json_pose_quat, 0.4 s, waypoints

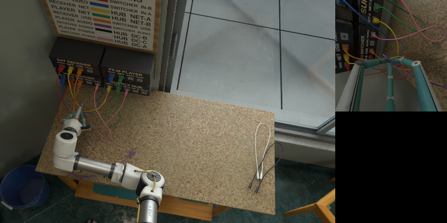R 638 177 193, 75 14 -65, -66 28 -70, 7, tips 0 -15 199, 7 2 199, -7 1 199. Base. Camera 99 -202 1419, 45 -3 -89, 11 -99 8
{"arm": {"position": [0.638, 0.177, 0.193], "rotation": [0.368, -0.568, 0.709, -0.197], "gripper": 0.007, "thumb": [0.000, -0.015, 0.199], "index": [0.007, 0.002, 0.199], "middle": [-0.007, 0.001, 0.199]}, "base": [0.000, 0.000, 0.000]}

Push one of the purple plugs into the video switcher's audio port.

{"arm": {"position": [0.670, 0.179, 0.184], "rotation": [0.373, -0.568, 0.707, -0.194], "gripper": 0.003, "thumb": [0.000, -0.014, 0.199], "index": [-0.004, 0.000, 0.195], "middle": [0.004, 0.000, 0.195]}}
